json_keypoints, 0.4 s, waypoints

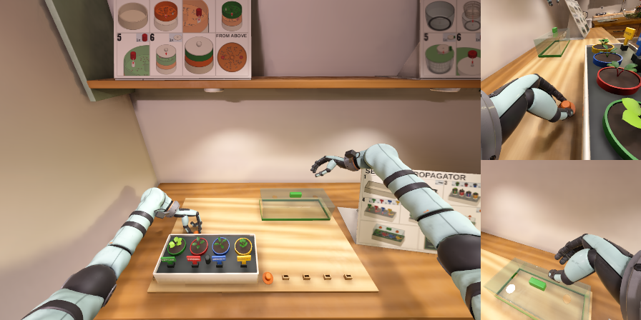R 655 -301 229, -1 67 -74, 100 1 0, 22, tips 12 22 104, 18 56 105, 3 56 105. L 521 175 35, -50 -34 -80, -56 83 0, 7, tips 13 -24 105, 13 -51 106, 5 -37 62. Base. Camera 123 0 597, 86 0 -51, 0 -100 0
{"right": {"points": [656.0, -381.7, 318.1, 634.4, -301.6, 228.9, 676.1, -301.3, 228.9], "thumb": [12.2, 22.2, 104.0], "index": [17.9, 56.4, 105.3], "middle": [3.1, 56.5, 105.0]}, "left": {"points": [581.3, 215.3, 130.3, 513.8, 185.8, 34.6, 529.0, 163.5, 34.6], "thumb": [12.9, -24.3, 105.0], "index": [13.3, -50.8, 106.1], "middle": [5.1, -36.8, 62.0]}, "base": [0.0, 0.0, 0.000]}

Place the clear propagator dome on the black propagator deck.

{"right": {"points": [656.1, -381.6, 318.1, 634.5, -301.5, 228.9, 676.3, -301.2, 228.9], "thumb": [12.2, 21.4, 104.0], "index": [17.9, 56.0, 105.3]}, "left": {"points": [581.7, 217.5, 149.4, 516.6, 186.0, 53.2, 527.8, 169.5, 53.0], "thumb": [13.7, -39.8, 99.5], "index": [15.2, -37.4, 100.6], "middle": [5.1, -36.8, 57.9]}}
